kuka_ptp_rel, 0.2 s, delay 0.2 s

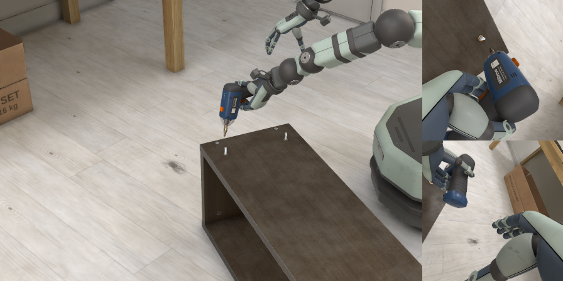R joints 136 -4 41 94 40 -6 7, 561 -12 536, 0 0 -100, 100 0 0, 81, tips 13 -10 103, 18 89 104, 3 90 105, -11 90 102. L joints 108 21 35 73 3 -8 109, 706 109 466, 70 -70 -13, -3 -22 98, 37, tips 13 -13 104, 17 -66 105, 3 -59 104, -10 -58 102. Torso joints 253. Camera 785 1824 1456, 0 -83 -56, -100 1 -1

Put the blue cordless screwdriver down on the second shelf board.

L: PTP_REL {A1 -2.34, A2 -0.82, A3 3.19, A4 -3.74, A5 1.47, A6 -0.05, A7 5.98}
L: GRIP(21.6)
L: SET_thumb({thumb_x -2.0, thumb_y -0.6, thumb_z -1.0})
